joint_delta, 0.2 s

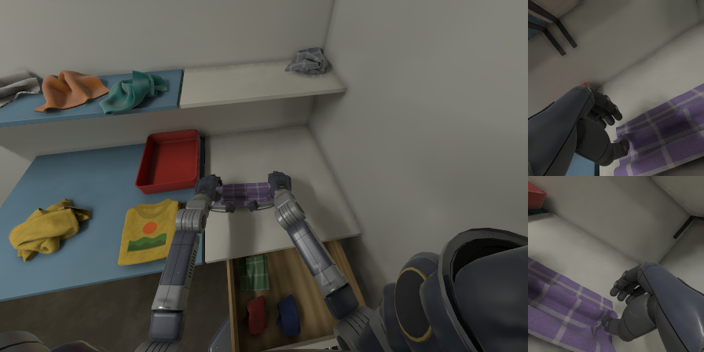R joints 25 0 -42 93 -31 -35 42, 542 -122 798, 43 5 -90, 90 -14 42, 32, tips 15 24 124, 21 70 125, 4 70 125, -12 71 122, -28 72 109. L joints -36 5 25 88 -2 -29 9, 563 80 799, 41 -17 -90, -90 6 -42, 31, tips 15 -24 124, 21 -70 126, 4 -70 125, -12 -71 122, -28 -72 109. Torso joints 586. Base. Head -10 52. Camera 111 -18 1440, 60 -10 -79, -17 -98 0

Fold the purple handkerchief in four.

R498524500528588430433501t500500500i500500500m500501500r500500500l500500500 L510521500525516414472500t500500500i500499500m500500501r500500500l500501501
